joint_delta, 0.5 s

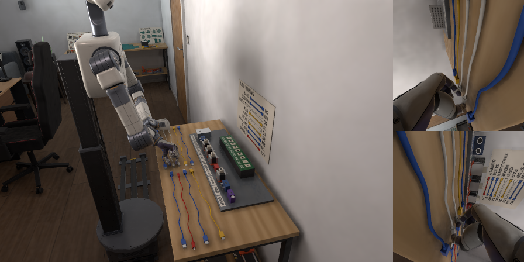R joints 18 21 -91 89 -28 -111 63, 316 -188 19, 1 -81 -58, 100 1 0, 8, tips 15 30 124, 15 63 125, 6 44 75, -10 40 66, -22 39 59. L joints 17 25 -89 91 -27 -111 64, 311 221 20, -3 82 -58, -100 -4 0, 8, tips 15 -30 125, 15 -63 125, 6 -44 75, -10 -40 66, -22 -39 59. Torso joints 887. Base. Camera 209 -1362 850, 18 86 -48, 97 -22 -4

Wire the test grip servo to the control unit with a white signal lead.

R496492502474501514505501t500500500i500501500m500500500r500500500l500500500 L496489499473498512506499i499500500m500500500r500500500l500500500 B500500500
